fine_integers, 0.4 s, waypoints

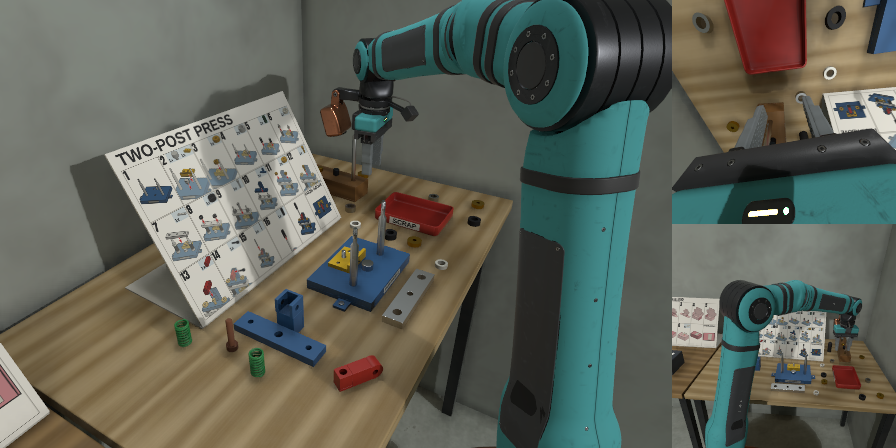R 400 -582 111, 0 0 -100, 18 98 0, 50. Camera 245 383 530, 20 -84 -51, -97 -24 1
40044,-58224,11074,2798,31262,74,5026

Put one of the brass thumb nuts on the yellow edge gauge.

43084,-73058,8027,2769,31280,96,4626
